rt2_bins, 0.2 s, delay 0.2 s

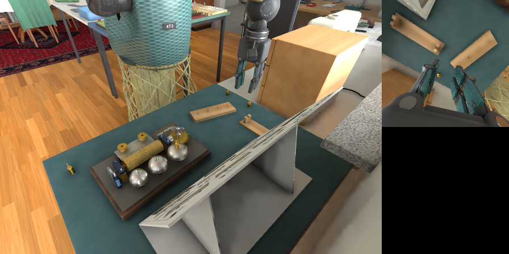R 608 99 128, 0 -2 -100, -89 -46 1, 36. Base. Camera 1069 -358 470, -67 35 -65, 47 88 -1

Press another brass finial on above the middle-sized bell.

0 124 141 104 128 128 129 174 128 128 128
